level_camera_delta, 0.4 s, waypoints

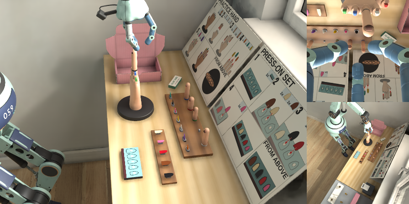R -34 472 890, 19 98 3, 34 -9 94, 33, tips 0 -24 147, 21 12 147, -21 12 146. Camera 747, 1 62 78, 100 -2 0

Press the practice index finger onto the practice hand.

R600529410503511499501t500500500i501500500m500500500
